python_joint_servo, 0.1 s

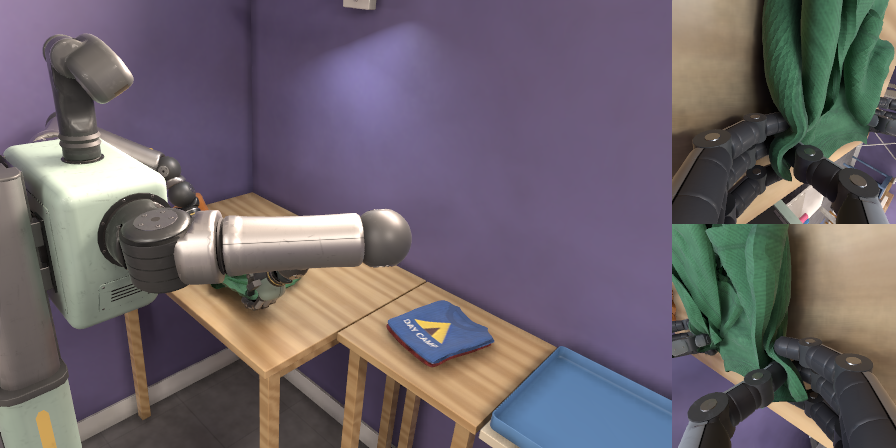R joints 97 41 -125 122 -19 0 -103, 417 8 39, 1 68 -73, -7 -73 -68, 0, tips 0 -6 142, 23 2 144, 0 12 148, -23 4 144. L joints 91 73 -115 120 -39 19 -129, 418 188 36, 0 -68 -74, 7 -74 67, 1, tips 0 6 143, 23 -5 145, 0 -13 148, -23 -2 144. Torso joints 675. Base. Camera -242 -913 788, 65 63 -43, 71 -70 6
right.servo_j([1.699, 0.710, -2.188, 2.134, -0.328, 0.003, -1.800])
right.gripper.move(0.000)
right.move_thumb(0.000, -0.006, 0.142)
right.move_index(0.023, 0.002, 0.144)
right.move_middle(0.000, 0.012, 0.148)
right.move_ring(-0.023, 0.004, 0.144)
left.servo_j([1.593, 1.268, -2.004, 2.088, -0.673, 0.329, -2.247])
left.gripper.move(0.001)
left.move_thumb(0.000, 0.006, 0.143)
left.move_index(0.023, -0.005, 0.145)
left.move_middle(0.000, -0.013, 0.148)
left.move_ring(-0.023, -0.002, 0.144)
torso.move(0.675)
base.move(0.000, 0.000, 0.000)

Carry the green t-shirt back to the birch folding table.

right.servo_j([1.699, 0.709, -2.191, 2.144, -0.332, -0.004, -1.811])
right.move_thumb(0.000, 0.000, 0.139)
right.move_index(0.023, 0.003, 0.144)
right.move_middle(0.000, 0.002, 0.143)
right.move_ring(-0.023, 0.005, 0.144)
left.servo_j([1.591, 1.273, -2.005, 2.097, -0.678, 0.326, -2.262])
left.gripper.move(0.000)
left.move_thumb(0.000, -0.002, 0.139)
left.move_index(0.023, -0.003, 0.144)
left.move_middle(0.000, -0.002, 0.143)
